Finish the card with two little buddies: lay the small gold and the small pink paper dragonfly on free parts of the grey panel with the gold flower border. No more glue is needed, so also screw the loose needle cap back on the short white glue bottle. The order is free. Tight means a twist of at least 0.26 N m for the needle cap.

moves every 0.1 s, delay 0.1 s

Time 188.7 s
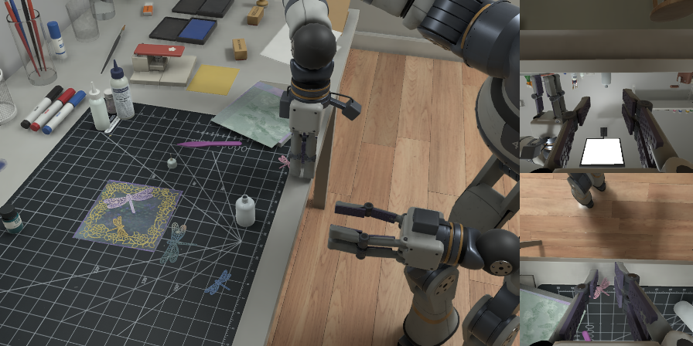C542 R523654431500600500477500403027e524582497 L535649389403500525475500403052e652673359

R501503503
R501501504
R501500504
R501500505
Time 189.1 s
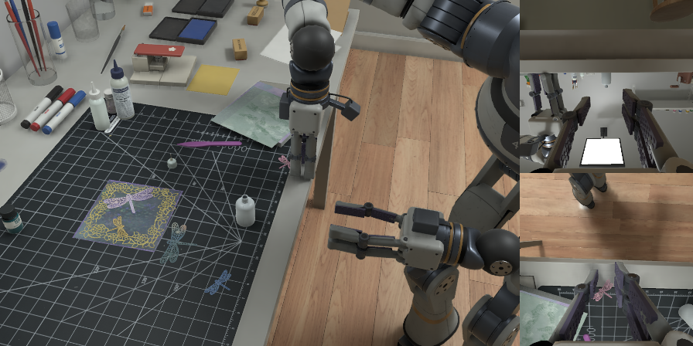C542 R523655432501600500478500403027e524583498 L535649389403500525475500403052e652673359

R502500505
R502500505
R501500505
R501500505
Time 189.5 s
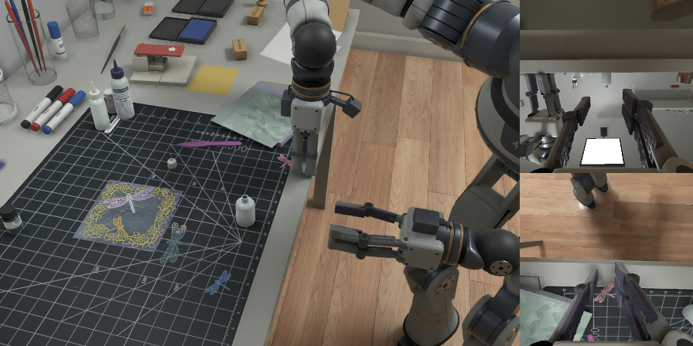C542 R524655434501600500478500402027e525584500 L535649389403500525475500403052e652673359

R502500504
R502500504
R501500505
R501500505
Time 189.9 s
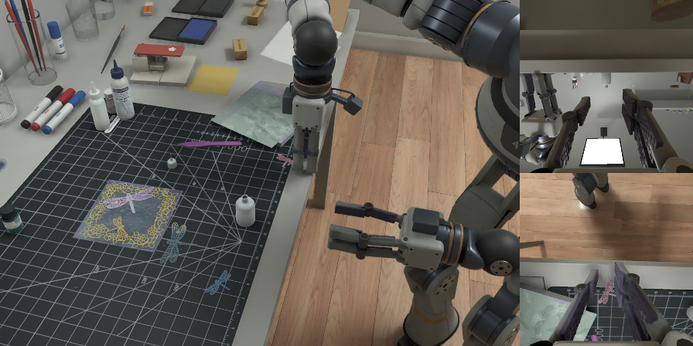C542 R524655437501600500478500402027e526585503 L535649389403500525475500403052e652673359

R502500505
R502500504e501505505
R501500504e500508505
R501500505e501507506
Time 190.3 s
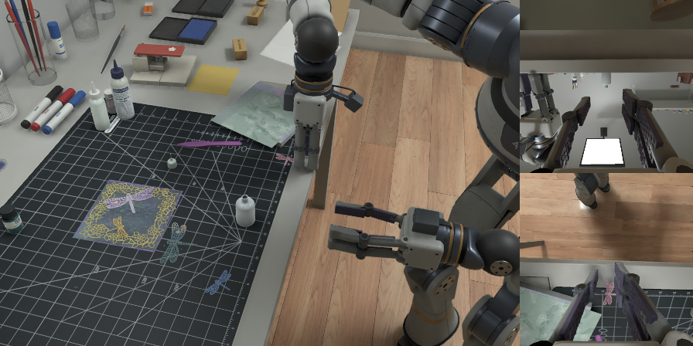C542 R525655438501600500478500402027e526587505 L535649389403500525475500403052e652673359

R501500503e501504505
hold
R500500500
hold
hold
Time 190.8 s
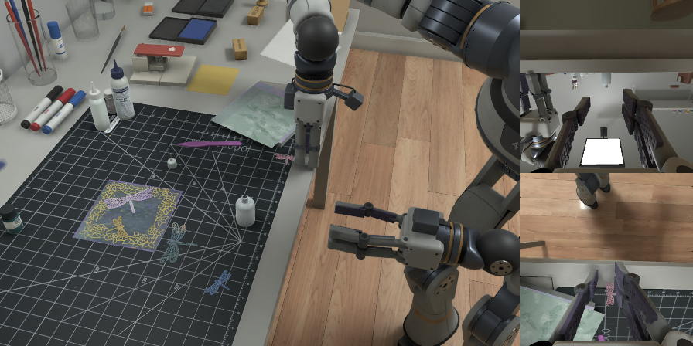C542 R525655439501600500478500402027e526588506 L535649389403500525475500403052e652674359

R499500500500496501500
R498500500500490501500
R497500500500485500500
R496501499500483500500
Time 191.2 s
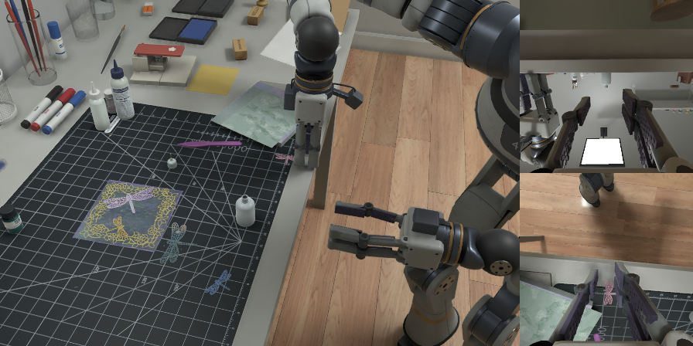C542 R525655439500600500487500401027e526588506 L535649389403500525475500403052e652674359

R496501499500484501500
R497500499500486501500
R498500500500490500500
hold
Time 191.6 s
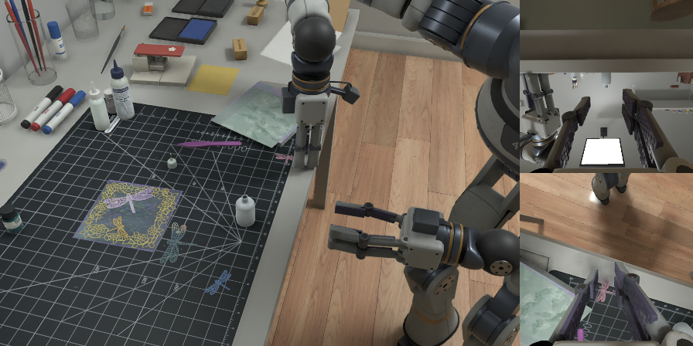C542 R524655439500600500509500400027e526588506 L535649389403500525475500403052e652674359

hold
R500500500500500500486
hold
R500501500
hold
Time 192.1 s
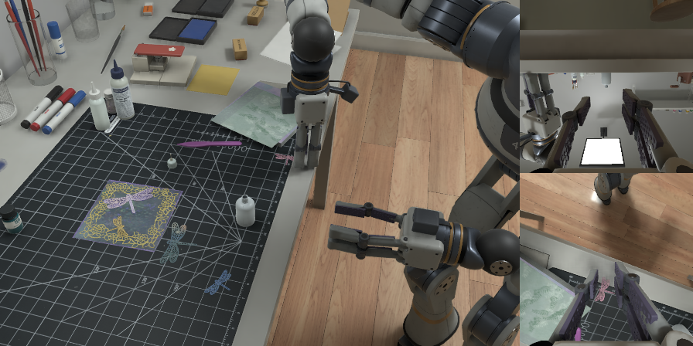C542 R523655439500600500511500401019e526588506 L535649389403500525475500403052e652674359

hold
hold
R499494500
R496488499
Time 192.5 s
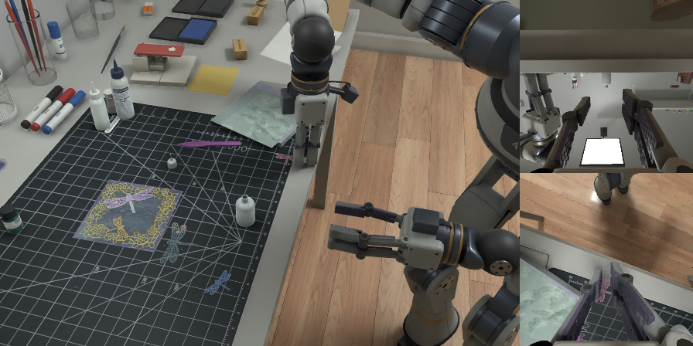C542 R523656439500600500511500401013e526588506 L535649389403500525475500403052e652674359

R487485495
R480486492
R478488492
R481490494
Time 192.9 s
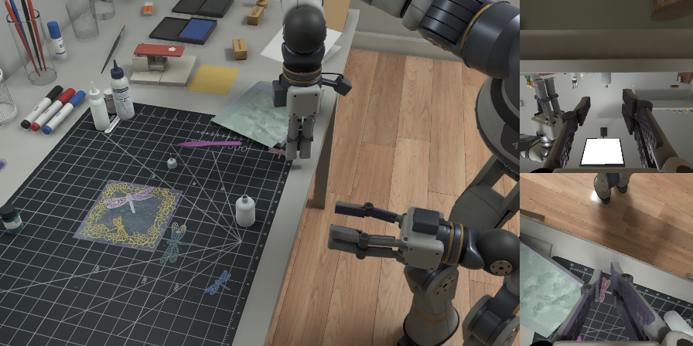C542 R519650437501600500511500401013e526586504 L535649389403500525475500403052e652674359

R489495496
hold
hold
hold
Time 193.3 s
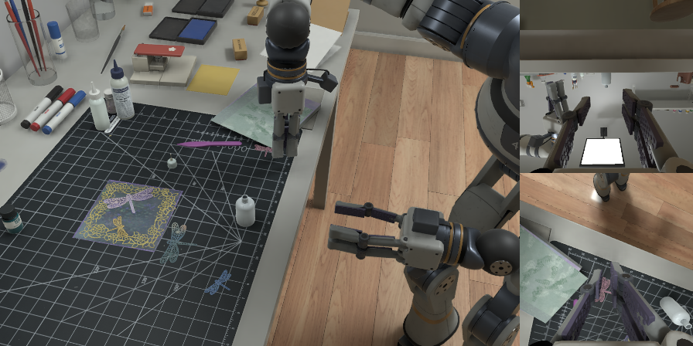C542 R514648435500600500511500401013e525584502 L535649389403500525475500403052e652674359

R491499493499506501500e497502495
R482499486497511501500
R475500480496515501500
R472500478496517502500
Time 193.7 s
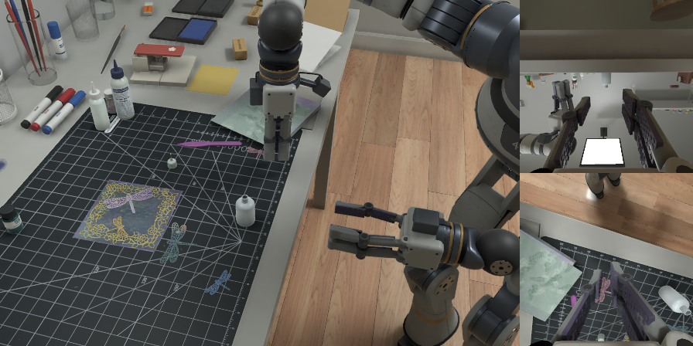C542 R509647432499600497501497400013e524584500 L535649389403500525475500403052e652674359

R470500476495518502500
R469500475495519502500
R469500476495519502500
R470499476495519502500e495501479
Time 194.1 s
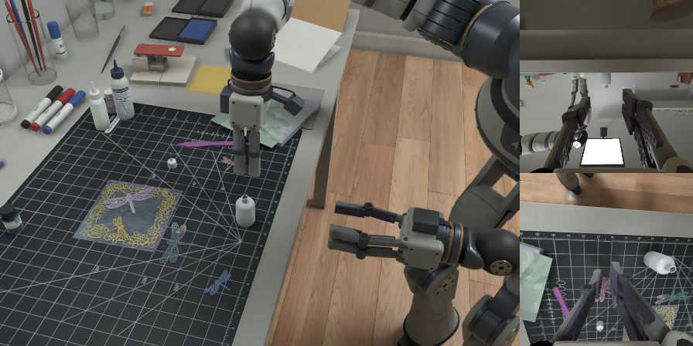C542 R496647422496600492475492403013e522583491 L535649389403500525475500403052e652674359

R470500476495519502500e495503477
R469500475494519503500e495504476
R469500476495519503500
R469499476495519503500
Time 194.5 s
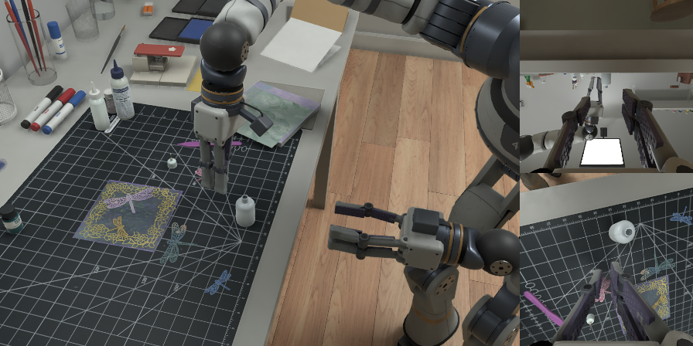C542 R484647412491599488451485414013e520584480 L535649389403500525475500403052e652674359

R469500476495519502500
R468500476494519502500
R469500476495519503500
R470500476495519503500
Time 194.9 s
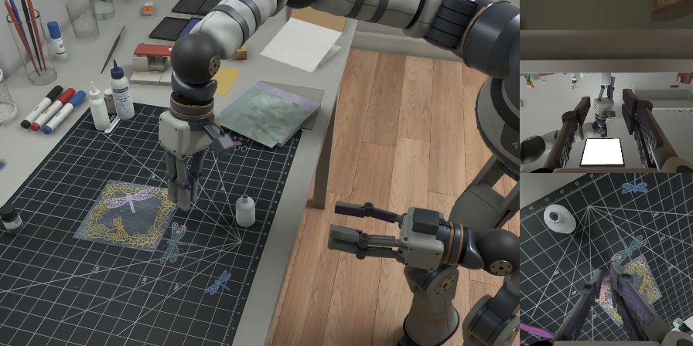C542 R469647401485598484428478434013e519586463 L535649389403500525475500403052e652673359

R471501477495518503500
R473503480496516502500
R481509486498510502500
R490514492
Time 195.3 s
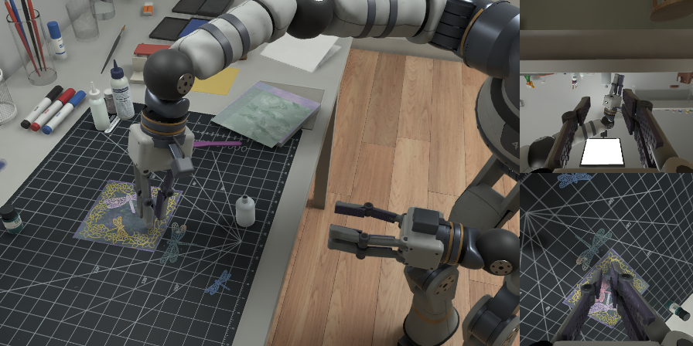C542 R459649393479596483416474452013e522592447 L535649389403500525475500403052e652673359

R495513496
R497508498499500501509
R498504499
hold
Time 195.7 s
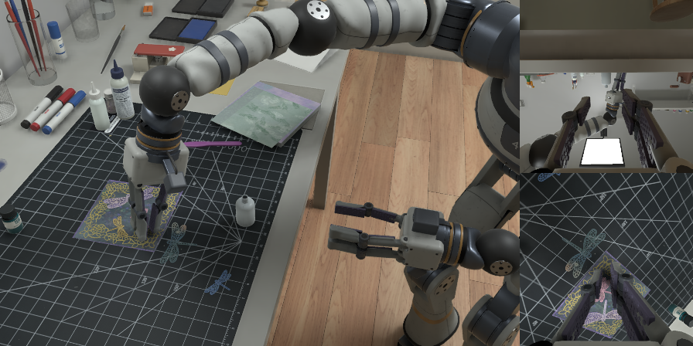C542 R458653392478596483416473453013e522595445 L535649389403500525475500403052e652673359

hold
hold
R500500500
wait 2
R502491502 L492501502
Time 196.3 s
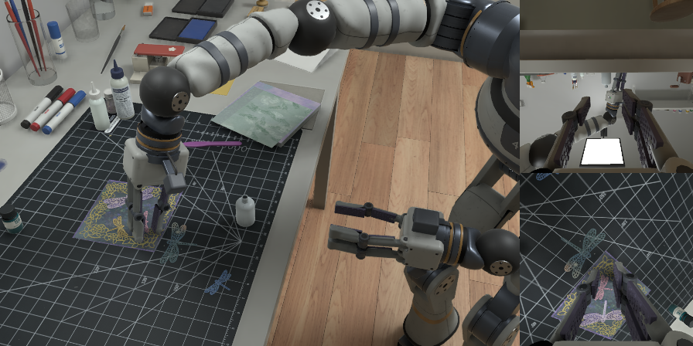C542 R458653392478596483416472453023e522595445 L535649389403500525475500403052e652673359

R504483503500499500508 L483502505
R506482505501495500500 L478503507
R508487506501491499500 L477504507
R507492506501486499500e496497512 L477504506e487501505
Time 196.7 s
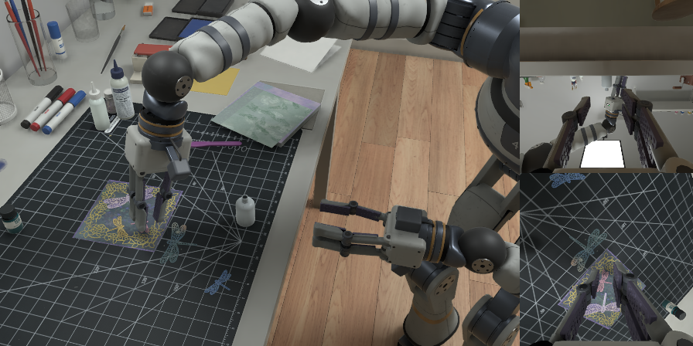C542 R459647394479596482418473449023e522591449 L528650391403500525475500403052e647674361

R507496506502483498500e497502509 L477504507e479499507
R507499505502481498500 L476503507e478498508
R507500506502481498500 L477503507e479499511
R506499506502481499500 L479503506e482498513
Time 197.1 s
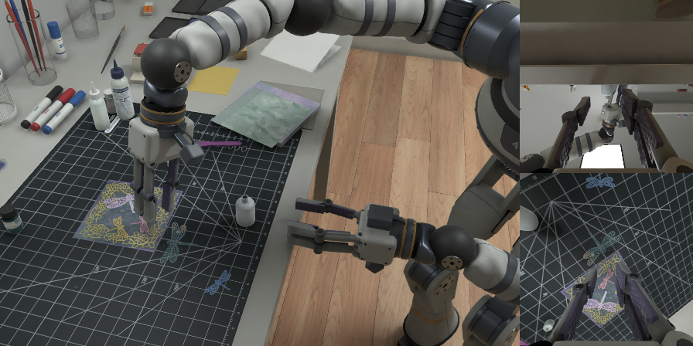C542 R463645396486597480435476428031e520590454 L517652394403500525475500403052e636673365

R506500507502481499500 L482503505e484498511
R506500508502481499500 L489501502e490498506
R507501510502481499500 L496501501
R506499511503482499500
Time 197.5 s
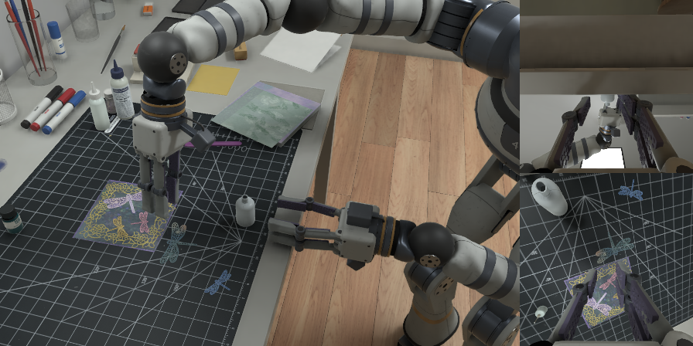C542 R465645399492598480455478413031e520591456 L512653395403500525475500403052e631672367

R505499511503482499500
R505499510502482500500
R505500511502481500500
R504499512502481500500
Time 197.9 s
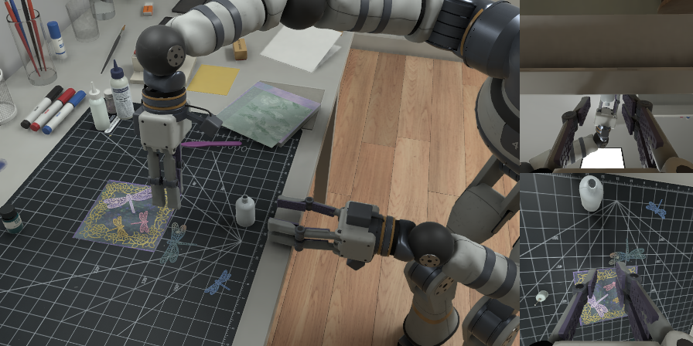C542 R467645404499598482483482403031e519590459 L512653396403500525475500403052e631672368

R503500512503482500500
R503499513503482500500
R502499514503482500500
R501499514502481501500
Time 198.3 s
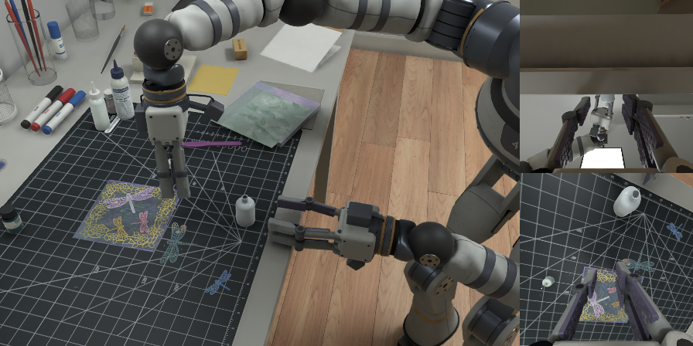C542 R469645409503599485506485401031e519590461 L512653395403500525475500403052e631672368

R500499514502481501500
R500499514503481501500
R499499514503482501500
R499500514502482501500
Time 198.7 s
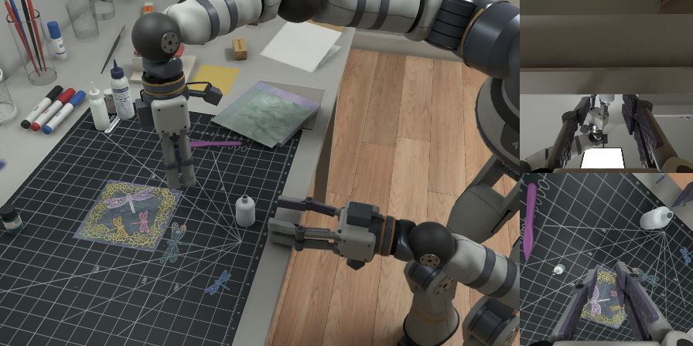C542 R468644415505599490536489407031e518589463 L512653395403500525475500403052e631672368

R498499514502481501500e499504506
R498499513502481501500e500503505
R497499513502481501500e500502504
R496499513502482502500
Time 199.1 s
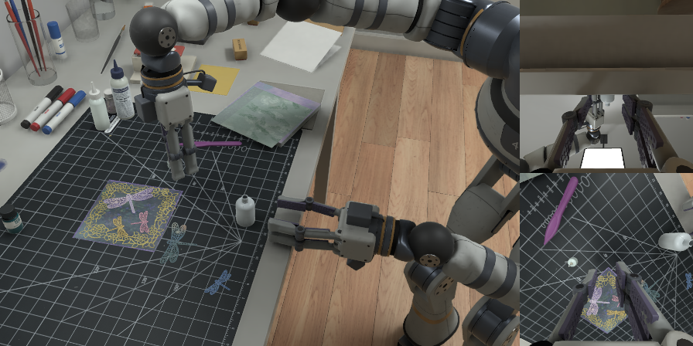C542 R468644421506600494560491421031e518590466 L512653395403500525475500403052e631672368

R496499514502482502500
R496499513502482502500
R495498512501481502500
R494499511501481502500
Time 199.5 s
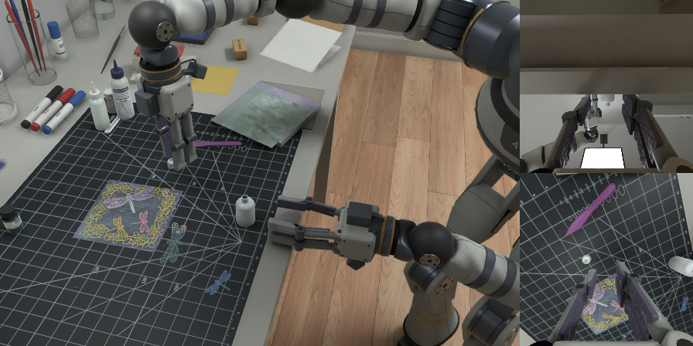C542 R466643426504600497580495440031e518590468 L512653395403500525475500403052e631672368

R494499511501481502500
R494499511501481502500
R494499510501482502500
R494499510501482503500
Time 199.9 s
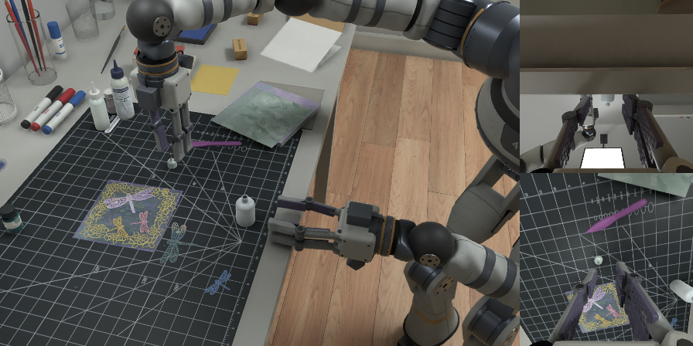C542 R463643431502600499593498464031e518589470 L512653396403500525475500403052e631672368

R494501509501483503500
R495506507500487502500
R497511504500493500500
R499509502
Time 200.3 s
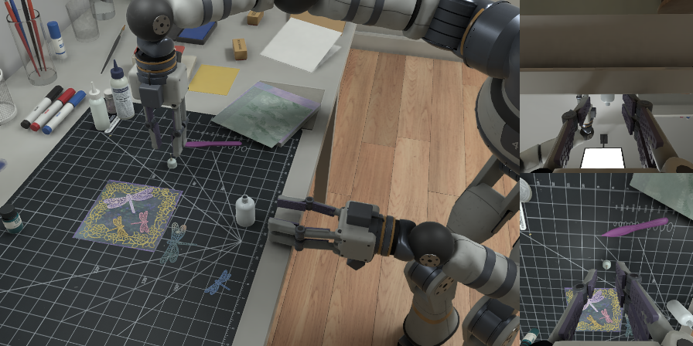C542 R461644434500600499598500481031e518590472 L512653395403500525475500403052e631672368

hold
R500501500500500501500
hold
hold
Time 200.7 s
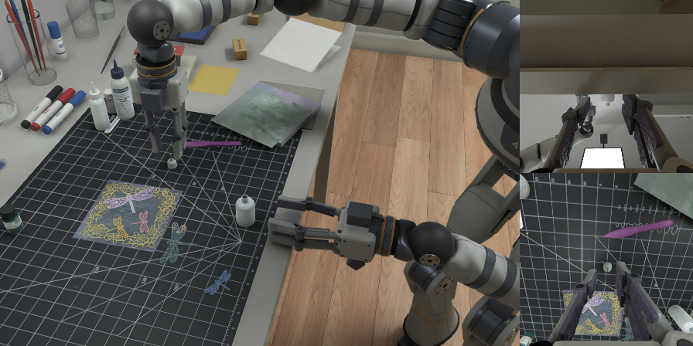C542 R461646434499600500598500483031e517591472 L512653396403500525475500403052e631672368

R501505500 L493500501
R501511501 L486500502
R501514501 L482500503
R500513500 L482500504
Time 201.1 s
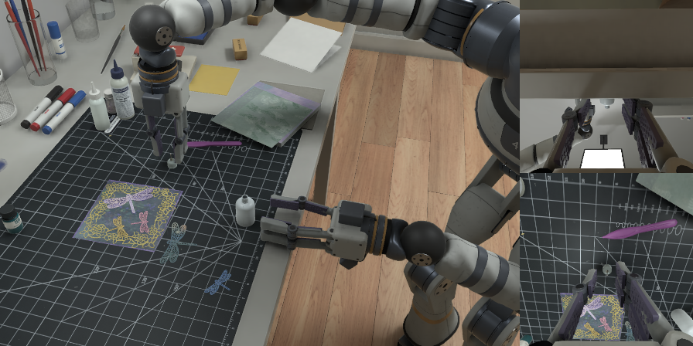C542 R461649435499600500598500482031e517591473 L508653396403500525475500403052e629671368

R501511500 L482500505
R500510500 L482501505
R500506500 L485501504
L488500503
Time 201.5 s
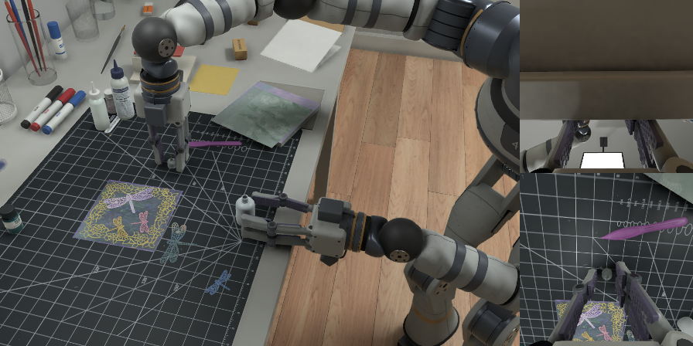C542 R462654434499600500598500482031e517593474 L501653398403500525475500403052e622669370

hold
L498500501
hold
R500500500501500499482 L500500500500500500472
hold
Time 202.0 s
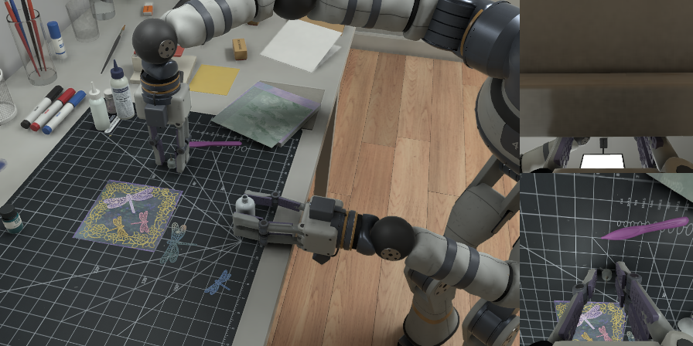C542 R462654434499600500598500482031e517593474 L498653399403500525475500403052e619667371

R500500500500500500500
hold
hold
hold
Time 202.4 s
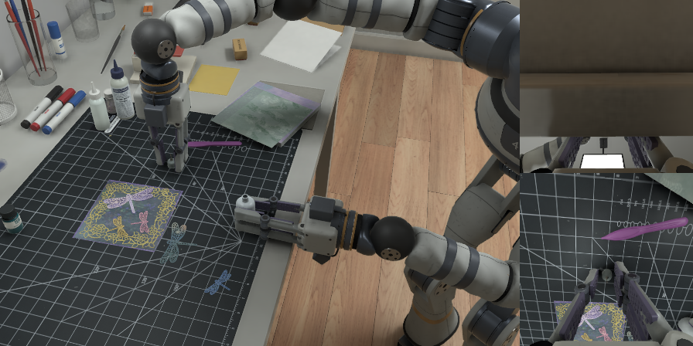C542 R462654435500600500598500482016e517593473 L498653399403500525475500403029e619667371

hold
L500500500500500500493
R500500500500500500495 L500500500500500500504
hold
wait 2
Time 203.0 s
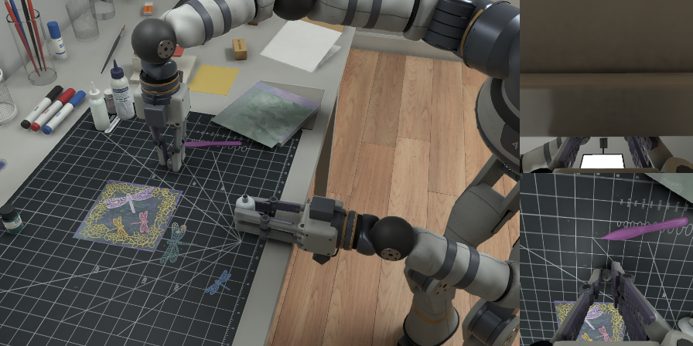C542 R462654435500600500598500482016e517593473 L498653399403500525475500403029e619667371

hold
hold
hold
R500491499500495500500
R501483499500489500500e500496499
